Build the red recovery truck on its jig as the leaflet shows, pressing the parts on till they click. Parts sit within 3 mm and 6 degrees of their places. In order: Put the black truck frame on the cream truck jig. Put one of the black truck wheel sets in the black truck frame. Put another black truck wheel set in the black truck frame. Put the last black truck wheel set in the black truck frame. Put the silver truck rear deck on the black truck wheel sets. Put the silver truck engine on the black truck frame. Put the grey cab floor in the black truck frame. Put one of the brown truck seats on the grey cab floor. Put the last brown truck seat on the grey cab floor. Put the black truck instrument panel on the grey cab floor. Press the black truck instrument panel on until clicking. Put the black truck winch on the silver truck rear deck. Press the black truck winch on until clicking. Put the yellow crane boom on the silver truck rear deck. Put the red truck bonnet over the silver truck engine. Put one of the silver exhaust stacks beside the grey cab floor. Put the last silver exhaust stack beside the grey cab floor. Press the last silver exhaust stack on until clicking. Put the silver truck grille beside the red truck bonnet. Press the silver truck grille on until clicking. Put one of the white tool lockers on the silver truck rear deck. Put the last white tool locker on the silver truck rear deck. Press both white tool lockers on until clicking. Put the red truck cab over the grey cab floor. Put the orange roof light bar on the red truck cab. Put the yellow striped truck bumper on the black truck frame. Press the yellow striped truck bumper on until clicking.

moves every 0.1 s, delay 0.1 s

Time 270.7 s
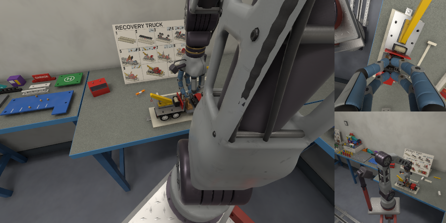C548 R517590351500600501443499582000t518492646i518508647m482508647r482492647e517472274

R500501500t500504498i500493497m500493497r500507497
R500502500t500515493i500478488m500478488r500522488
R500503500t500519489i500473483m500472483r500528483
R500504500t500512495i500483491m500482491r500518491
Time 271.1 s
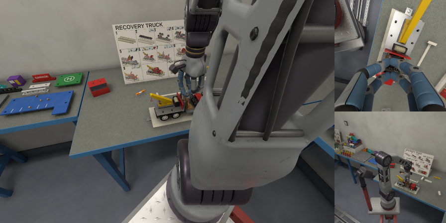C548 R517590351500600501443499582000t518495646i518505646m482505646r482495646e517472274

R500505500t500503498i500494497m500493497r500507497
R500505500t500501499i500496498m500496498r500504498
R500506499i500497499m500496498
R500507499t500502499
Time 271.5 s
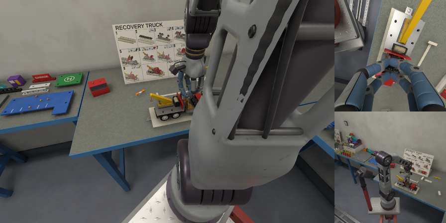C548 R517591351500600501443499582000t518493646i518504645m482506647r482494647e517472275

R500507499t500509496i500491496m500488494r500513494
R500508500t500521488i500474485m500471481r500529481
Rt500532479i500462470m500458466r500542466
Rt500532478i500461469m500457464r500543464
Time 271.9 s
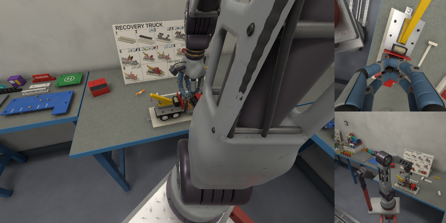C548 R517592351499600501443499582000t518493645i518503644m482505646r482495646e517472276

Rm500458465r500542465
Rm500458466
Ri500460470
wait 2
R500502499t500526484i500465475m500462472r500538472
R500498499t500505495i500488492m500486490r500514490
R501491499t500479501i500520502m500519500r500481500
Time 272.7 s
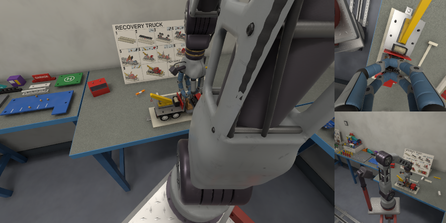C548 R517592351499600501443499582000t518495645i518504644m482505645r482495645e517472276

R502485502501503500500t500470502i500532503m500531501r500469501
R507488510503512501500
R512495519505523502500t500485501
R517500525507532504500
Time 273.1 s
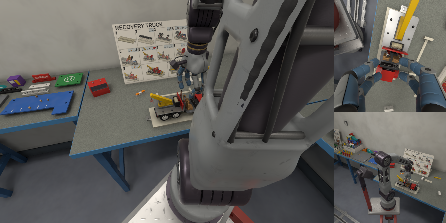C548 R519588354499600504452496588048t518466647i518531647m482531646r482469647e517472273

R518500528509538506500
R519500530510543508500
R519501529510545510500
R519503528510545512500
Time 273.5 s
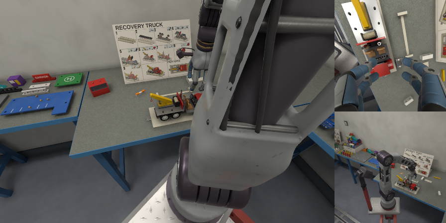C548 R526588365496598517506483598055t518464647i518535647m482535646r482465646e518472278

R519505527510544514500
R517512525509543516500
R514520521508542517500
R510526515507539517500
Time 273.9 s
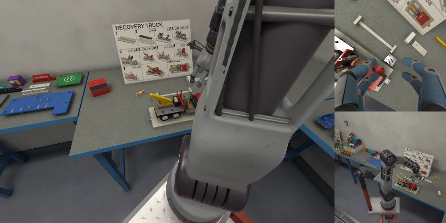C548 R533591377491594533565480573055t518464647i518535647m482536646r482465646e520472284

R506528509506534516500
R504526505505527514500
R501523502504521512500
R501520502503516509500
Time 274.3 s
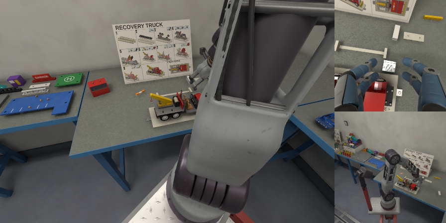C548 R536602380489589544593493536055t518464647i518535647m482536646r482465646e523474293

R500519503503512507500
R500518503502507504500
R499518504
R499515503
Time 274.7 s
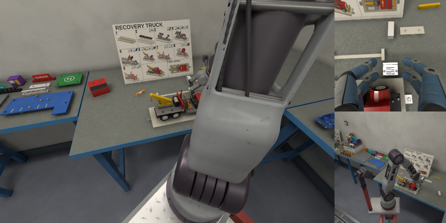C548 R536609381489587548598500522055t518464647i518535647m482536646r482465646e526476301

R499511503
hold
hold
hold
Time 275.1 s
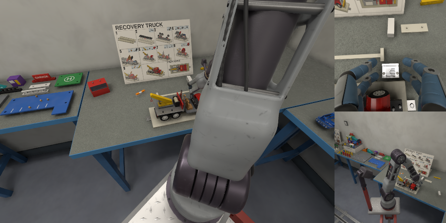C548 R535613382489587548598500522055t518464647i518535647m482536646r482465646e528478306

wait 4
R500502500
R500504501
R499507502
R499509503
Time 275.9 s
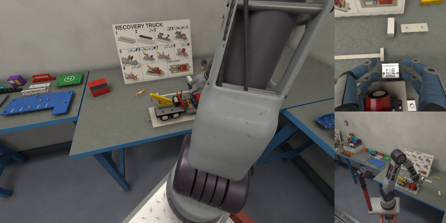C548 R535614382489587548598500522055t518464647i518535647m482536646r482465646e528478307

R499509503
R500507502
R500504501
R500502501
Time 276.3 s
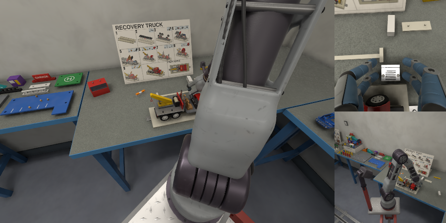C548 R535617384489587548598500522055t518464647i518535647m482536646r482465646e529479311

hold
hold
hold
Rm500492500r500508500
hold
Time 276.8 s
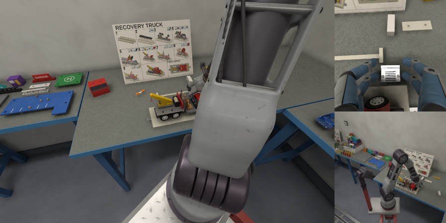C548 R535617384489587548598500522055t518464647i518535647m482535646r482465646e529480311

Rm500492500r500508500
R500501500m500494500r500506500
Rm500492500r500508500
Rm500491500r500509500
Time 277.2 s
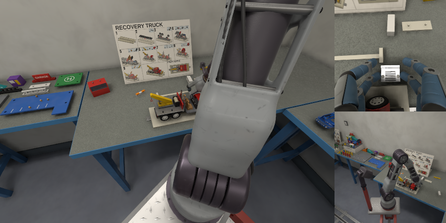C548 R535618384489587548598500522055t518464647i518535647m482530647r482470647e529480311

Rm500490499r500510499
Rm500489498r500512498
Rm500488498
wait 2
R500497500
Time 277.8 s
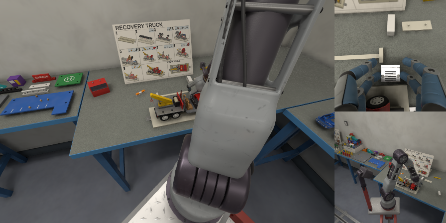C548 R535617384489587548598500522055t518464647i518535647m482530648r482470648e529480311

R500492500
R500485501
R500482501
R502481500499501502500
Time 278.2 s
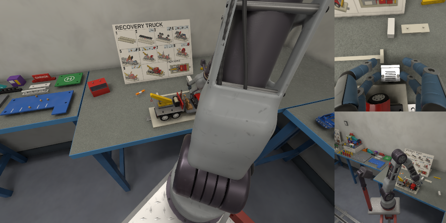C548 R535614384489587548598500522055t518464647i518535647m482530648r482471648e528478308

R504482500497503506500
R510487500493508511500
R514492499489512516500
R521497498483516522500
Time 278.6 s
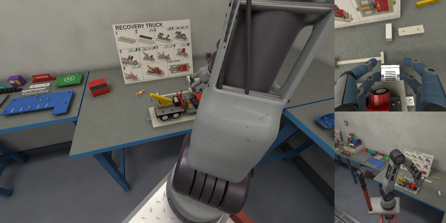C548 R537607384483588544598512515055t518464647i518535647m482530648r482471648e528477303

R525500496477521527500
R527502495472524529500
R526501493469525528500
R522500490467525526500
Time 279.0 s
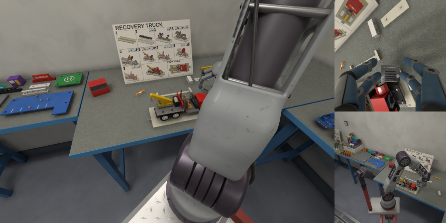C548 R546607382460588524586545478055t518464647i518535647m482530648r482471648e538481310

R518500487465524524500
R511499483464523522500
R506499480462521521500
R500499478461519519500
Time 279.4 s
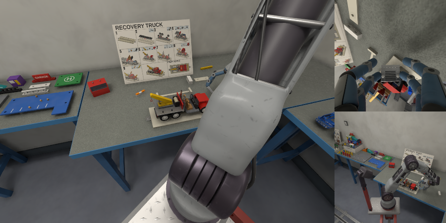C548 R552606375436577501554546430055t518464647i518535647m482530648r482471648e551490321

R497500478461517517500
R495500479465513513500
R494502482470510510500
R492505487480506507500
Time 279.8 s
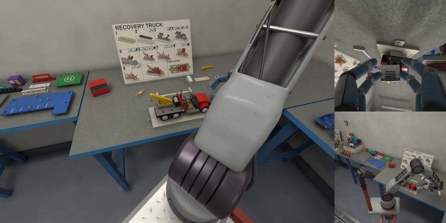C548 R550605366419556482529512405055t518464647i518535647m482530648r482471648e561498328

R491509491490503504500
R493509496
R497505498499500500500
hold
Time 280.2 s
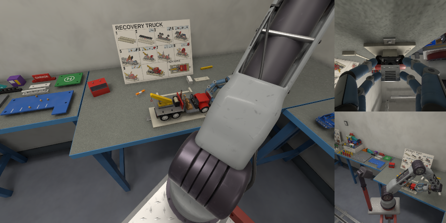C548 R547608363416549478525500403055t518464647i518535647m482530648r482471648e564502331

R500500500
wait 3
R499501500
R498502500
R498505500
